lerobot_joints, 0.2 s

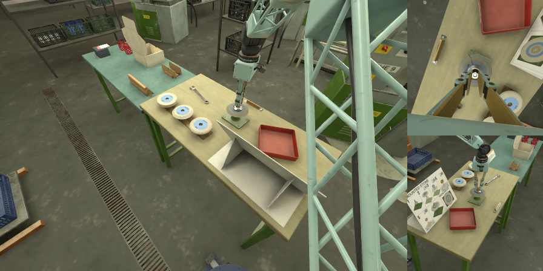R joints -45 48 78 0 53 -63, 685 647 143, 0 1 -100, -95 -30 0, 18. Torso joints 160. Camera 34 265 725, 45 45 -77, 71 -70 0
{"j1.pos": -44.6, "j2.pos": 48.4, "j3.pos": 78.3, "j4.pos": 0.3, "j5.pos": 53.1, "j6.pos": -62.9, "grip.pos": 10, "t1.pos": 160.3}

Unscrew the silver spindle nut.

{"j1.pos": -44.6, "j2.pos": 48.4, "j3.pos": 78.4, "j4.pos": 0.0, "j5.pos": 53.0, "j6.pos": -84.1, "grip.pos": 6, "t1.pos": 160.2}
